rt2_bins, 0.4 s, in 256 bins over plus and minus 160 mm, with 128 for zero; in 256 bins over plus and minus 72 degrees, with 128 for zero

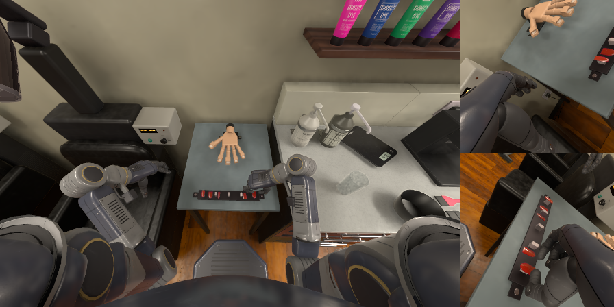R 346 -104 48, 0 1 -100, 9 100 1, 7, tips 17 30 105, 18 62 107, 6 43 73, -10 40 65, -21 40 59. L 360 285 114, 0 0 -100, -87 50 0, 96, tips 15 12 123, 21 -106 124, 4 -106 125, -12 -107 122, -28 -104 102. Base. Head 0 54. Camera 105 0 663, 58 0 -81, 0 -100 0

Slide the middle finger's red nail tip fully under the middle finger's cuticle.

0 128 130 123 128 128 134 226 128 128 128 128 128 128 128 128 128 128 128 128 128 128 128 128 128 128 128 128 128 0 128 128 128 128 128 128 128 128 128 128 128 128 128 128 128 128 128 128 128 128
